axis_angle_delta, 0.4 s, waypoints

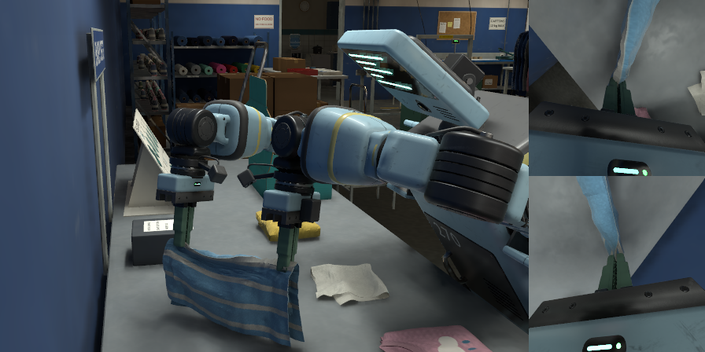R 683 -14 148, 13 15 -98, 69 70 20, 3. L 526 144 151, 14 16 -98, -69 -69 -21, 2. Base. Camera 750 979 515, -21 -95 -24, -98 22 0

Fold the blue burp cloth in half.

right position: 0.0 -0.2 0.0; rotation: 0.11 -0.35 -0.93 0.1; gripper: 0.5
left position: 0.0 -0.2 0.0; gripper: 0.0
base: 0.1 0.1 0.0
